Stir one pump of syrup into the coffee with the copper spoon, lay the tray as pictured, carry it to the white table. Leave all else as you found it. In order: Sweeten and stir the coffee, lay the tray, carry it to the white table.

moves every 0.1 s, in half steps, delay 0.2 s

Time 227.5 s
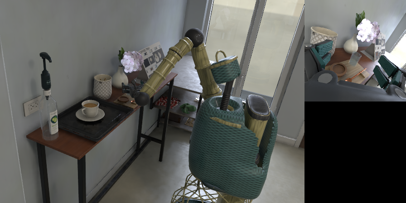C526 R489675657467506594594492533112e576590660

hold
R500496500
R500490500e500490500
R500480500e498480500
R500472498e498470500
R500464498e500464500
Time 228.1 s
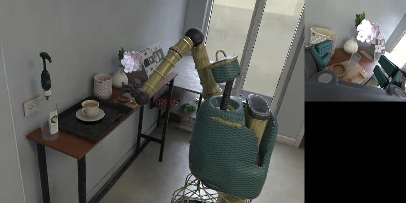C526 R489673657467506594594492533112e576588660

R502456500e504458500
R502448500e508456503
R500450500e506458502
R500456500e502460500
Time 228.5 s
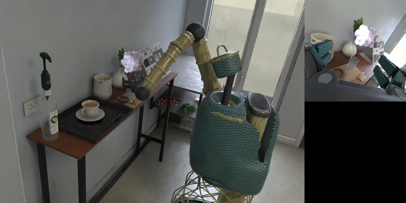C526 R489663657467506594594492533112e577580660

R500460500e500460500
R500462498e498460498
R500462498e498460498
R500462500e498460500
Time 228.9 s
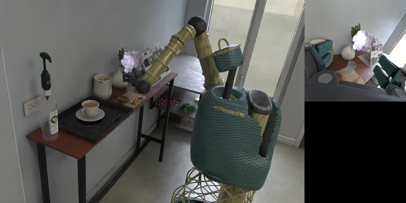C526 R489654657467506594594492533112e578571660

R500458500e500460500
R500458500e500460500
R500462498e498460500
R500460500e498460500
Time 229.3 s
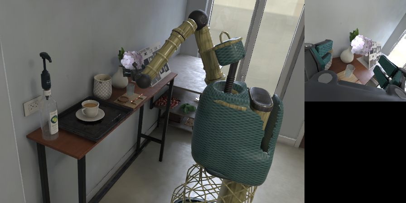C526 R489645657467506594594492533112e577562660

R500460500e500458500
R500456500e500458500
R500456498e500458500
R500460498e500458500
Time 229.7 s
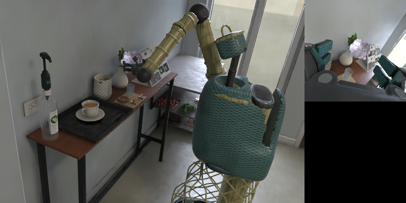C526 R489636657467506594594492533112e577553660

R500460500e500458500
R500458500e500458500
R500458500e500458500
R502458500e500458500
